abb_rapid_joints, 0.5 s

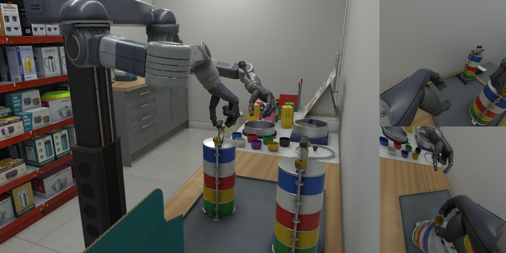R joints 16 83 -94 112 57 -73 59, 367 56 294, -9 -9 -99, 75 65 -13, 30, tips 15 25 124, 23 69 125, 6 70 125, -10 40 64, -21 40 59. L joints 89 68 -100 94 122 -47 -15, 451 249 286, -9 -70 -70, -97 21 -9, 32, tips 15 -23 124, 23 -70 125, 6 -70 125, -10 -41 66, -21 -39 59. Torso joints 780. Base. Camera 660 -882 575, -38 88 -29, 92 39 -2
T_ROB_R: MoveAbsJ [15.6,83.3,-93.7,111.6,57.0,-72.6,59.0], vmax, fine, tool0;
T_ROB_R: g_MoveTo 29.8;
T_ROB_R: Set_thumb [14.7,24.7,123.9];
T_ROB_R: Set_index [23.3,69.2,125.0];
T_ROB_R: Set_middle [6.0,69.7,125.4];
T_ROB_R: Set_ring [-9.8,40.5,64.2];
T_ROB_R: Set_little [-21.5,39.6,58.6];
T_ROB_L: MoveAbsJ [88.7,68.4,-99.5,94.2,122.0,-47.5,-15.0], vmax, fine, tool0;
T_ROB_L: g_MoveTo 31.9;
T_ROB_L: Set_thumb [15.1,-23.3,124.3];
T_ROB_L: Set_index [23.4,-70.3,125.4];
T_ROB_L: Set_middle [6.5,-70.2,125.0];
T_ROB_L: Set_ring [-9.9,-40.6,65.7];
T_ROB_L: Set_little [-21.3,-38.6,59.2];
Set_torso [780.1];
Set_base [0.0,0.0,0.0];

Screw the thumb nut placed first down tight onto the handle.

T_ROB_R: MoveAbsJ [19.5,89.8,-96.7,101.0,93.8,-53.3,-10.6], vmax, fine, tool0;
T_ROB_R: g_MoveTo 30.0;
T_ROB_R: Set_thumb [14.9,24.8,124.0];
T_ROB_R: Set_index [23.3,69.3,125.0];
T_ROB_R: Set_middle [6.0,69.8,125.4];
T_ROB_R: Set_ring [-9.8,40.5,65.1];
T_ROB_R: Set_little [-21.1,39.1,59.3];
T_ROB_L: g_MoveTo 32.2;
T_ROB_L: Set_thumb [15.2,-23.6,124.3];
T_ROB_L: Set_ring [-10.0,-40.6,65.8];
T_ROB_L: Set_little [-21.0,-38.7,59.2];
Set_base [0.1,-0.1,0.0];
